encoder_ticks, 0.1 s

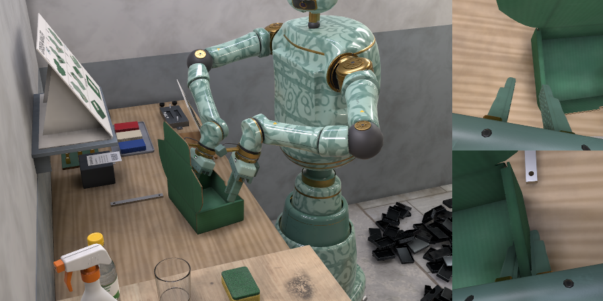R joints 91 4 -123 87 69 -68 120, 516 7 24, 49 4 -87, 7 -100 0, 9. L joints 78 63 -84 119 86 -82 70, 473 263 131, 35 -9 -93, -24 -97 1, 34. Torso joints 350. Base. Camera 964 1419 917, -34 -82 -46, -92 39 -2
3084,2094,652,3043,2832,1278,3417,9,2931,2763,1091,3407,3027,1113,2841,34,350,0,0,2048

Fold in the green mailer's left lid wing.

3083,2094,652,3044,2826,1279,3421,7,2923,2804,1117,3342,3123,1177,2537,37,350,0,0,2048
